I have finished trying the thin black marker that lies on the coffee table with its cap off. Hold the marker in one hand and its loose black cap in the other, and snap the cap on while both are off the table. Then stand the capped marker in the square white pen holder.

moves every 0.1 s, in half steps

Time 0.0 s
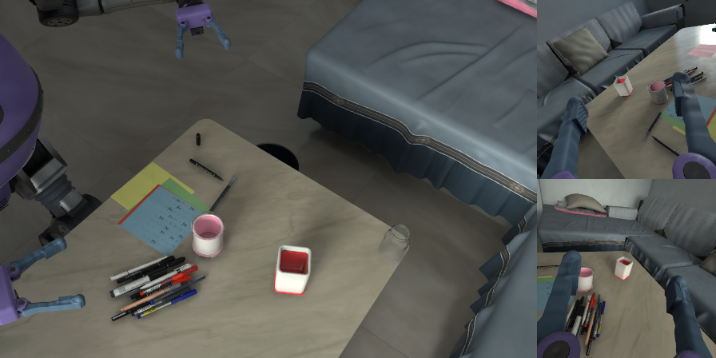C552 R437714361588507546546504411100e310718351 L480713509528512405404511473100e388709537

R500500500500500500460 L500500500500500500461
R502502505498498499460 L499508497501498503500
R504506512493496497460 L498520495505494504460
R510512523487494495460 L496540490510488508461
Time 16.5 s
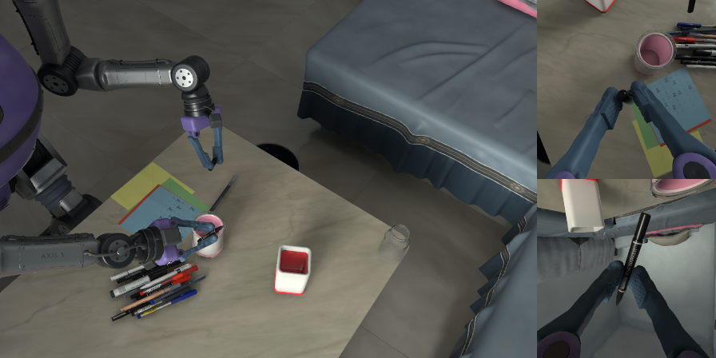C552 R492752406584533543468465588009e377700359 L490751452525584453428483432013e401725495

L524454413499514514500
L524454413500514515500
L522454412501514513500
L522454414499514513500
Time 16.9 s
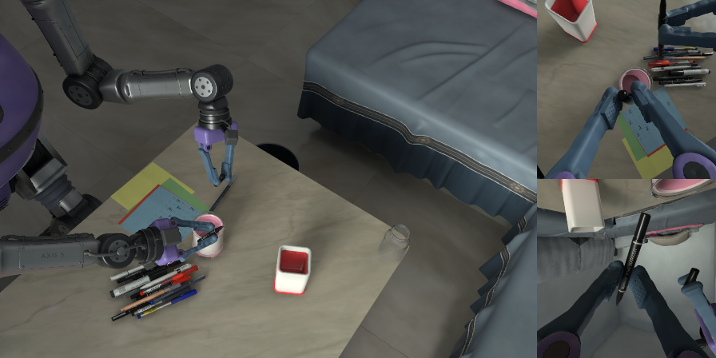C552 R492752406584533543468465588009e377700359 L495741432511587451424475440013e418722484

L522454414499514513500
L524454413499514513500
L523456415499514513500
L520470424500512511500
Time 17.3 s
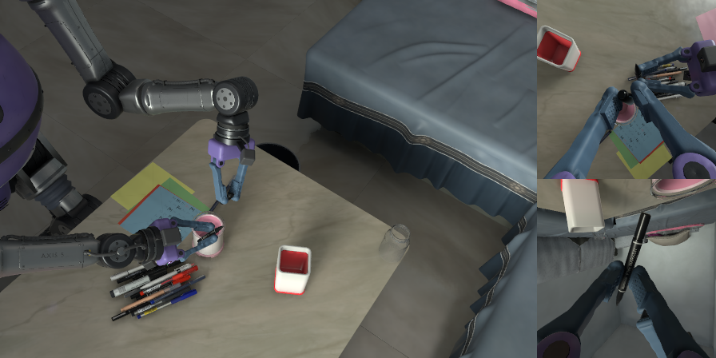C552 R492752406584533543468465588009e378700359 L500732413496587451421467448013e434714470

L515486435500508506500
L511506451
L506518468500502500500
L501518486500500500500
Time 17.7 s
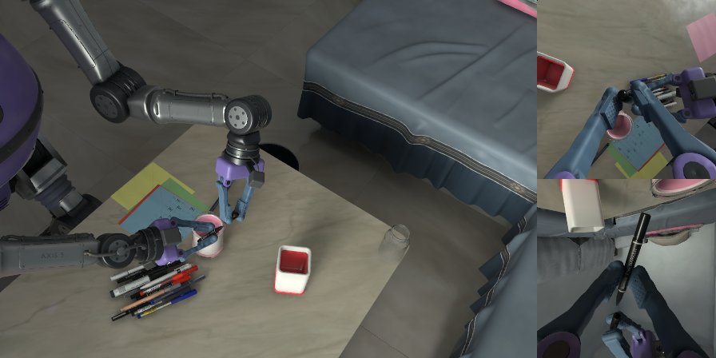C552 R492752406584533543468465588009e378700359 L502732402491587451420465452013e439709463

L498512495
hold
L500502500
hold
hold
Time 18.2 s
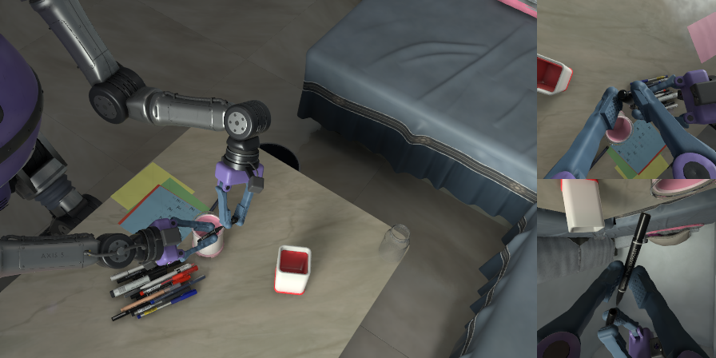C552 R492752406584533543468465588009e377700359 L502733401492587451420465451013e438709463

L497500501505504493500
L497502503508508486500e499508514
L494508504508506490500
L495512502506504500500
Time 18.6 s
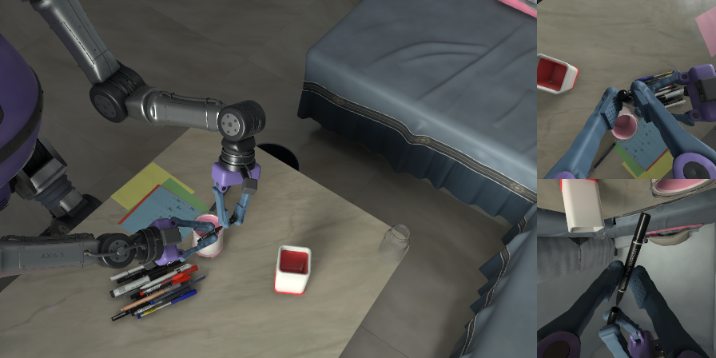C552 R492752406584533543468465588009e378700359 L501734402496589455416472453013e438710464

L494516500507502505500
L494518500507502503500
L491516501504502501500
L491516501502502501500
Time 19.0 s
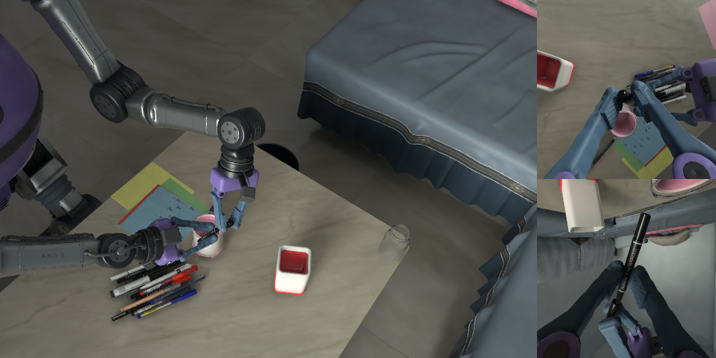C552 R492752406584533543468465588009e378700359 L500738402493591459416473453013e438710464

L493514501
L493512501
L494506504
L496502505
